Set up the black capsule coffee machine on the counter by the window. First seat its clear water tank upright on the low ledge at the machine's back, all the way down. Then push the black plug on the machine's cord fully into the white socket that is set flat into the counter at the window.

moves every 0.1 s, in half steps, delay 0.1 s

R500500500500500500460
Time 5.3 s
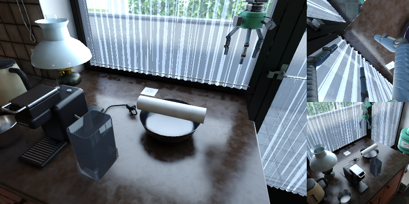C534 R602569452500600500467500406128e627425348

R495500496500498500460
R486500491500496500460
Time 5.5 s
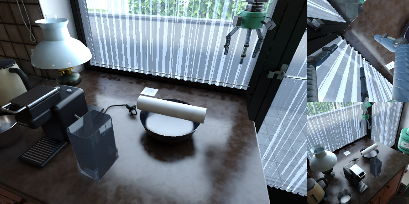C534 R601569451500600500468500405128e627425348

R468498479502492501500
R450498466502486501460
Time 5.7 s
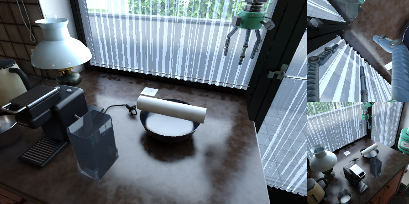C534 R598569450500600500470500404098e626425346

R429498454503478500460
R412500446504472501460
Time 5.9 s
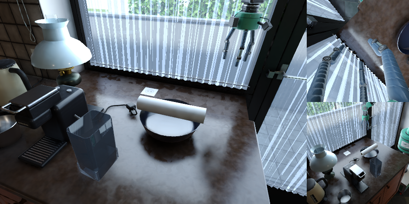C534 R591569445500600502478502402088e624424343

R403502435503464503460
R400498433505458504464
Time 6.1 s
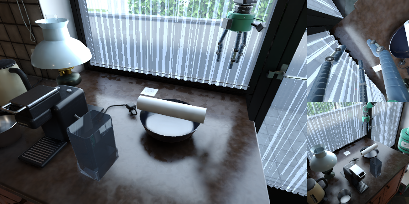C534 R580569438499600503491503400057e621423339

R397500433505454504500
R397498436505452507500
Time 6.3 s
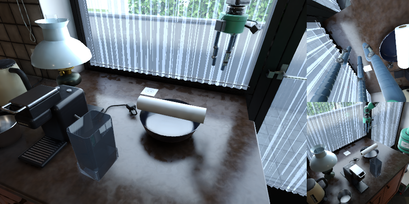C534 R569569431498600505509506401044e618421334

R399500434504448508500
R397500433504446508500
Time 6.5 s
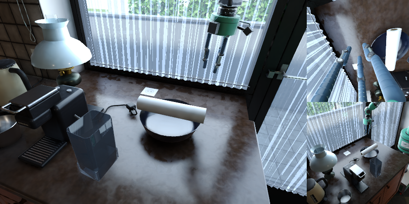C534 R557569424495600507527508404044e616421331

R396498432504444508500
R396500432502442510500
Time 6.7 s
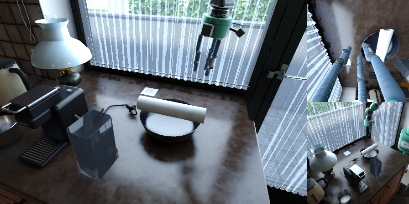C534 R546569416491599507547510412044e613420327

R397500433501440508500
R397500433500440510500
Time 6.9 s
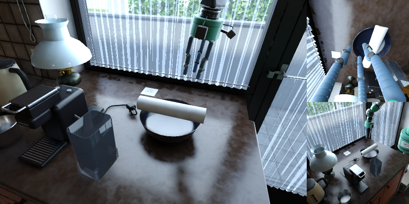C534 R535569409487599506565512425044e610421326

R396500432500440510500
R397500433498440512500
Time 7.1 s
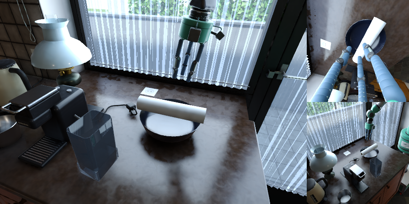C534 R523569402484599502580515441044e606422325

R396500432498440512500
R396500432497440510500
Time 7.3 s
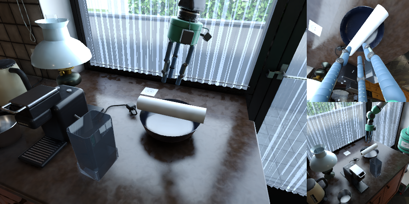C534 R512570394481598498590517461044e602423324

R396498432497442510500
R397500433494444511500
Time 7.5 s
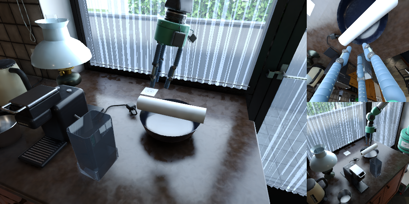C534 R500569387479597493596520481044e597425324

R398500431494444511500
R397498433495446509500
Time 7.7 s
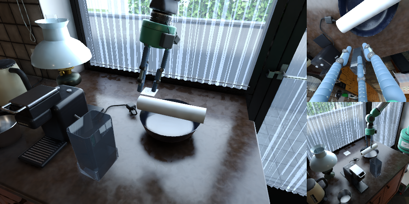C534 R489569379478597486598522501044e591428325

R396498432494450508500
R397500433494454508500
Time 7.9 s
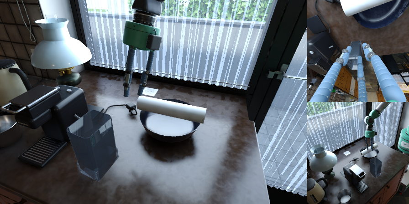C534 R478569372480596481595524519044e584431326

R399500434495458506500
R401500434493462505500
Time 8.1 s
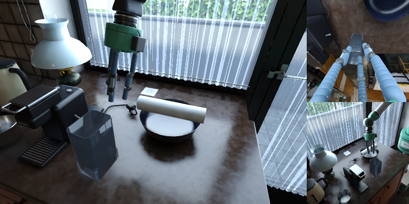C534 R467569365482595476590526534044e576435326

R409500440493468505500
R426500452496476505500
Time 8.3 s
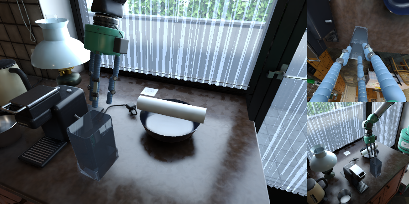C534 R457570358484595472585527545044e568439326

R447498464497486503500
R465498479497492503500
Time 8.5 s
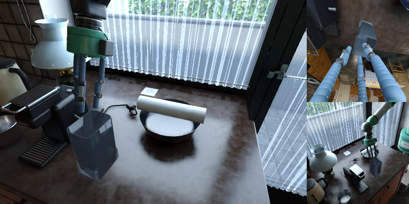C534 R451569353486594471582528550044e564442325

R482500490497496503500
hold
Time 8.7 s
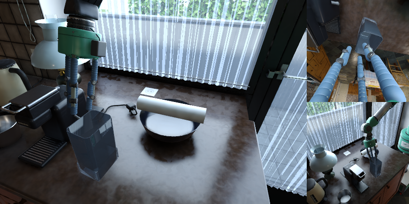C534 R448570352485594470581529551044e562443325

R500498500
hold
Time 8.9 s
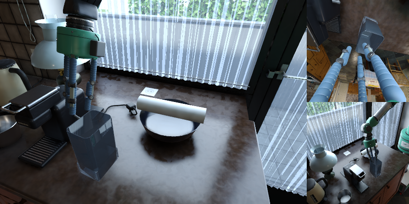C534 R448569352485594469581530551044e562443325

hold
R503502503
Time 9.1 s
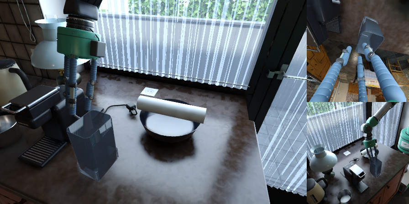C534 R448569352485594469581530551044e563443325

R503510505500498500500
R504524508
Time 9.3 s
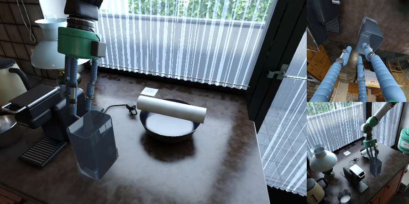C534 R449570353485594469580530552044e562443326

R502540507
R502550504
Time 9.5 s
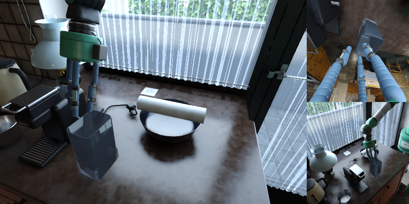C534 R449574354485594469580530552044e561445327

R500552500
R500540500
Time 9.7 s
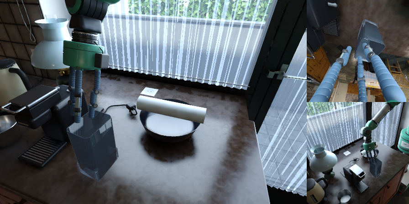C534 R449581354485594469580530552044e559448328

R500526500
R500514500
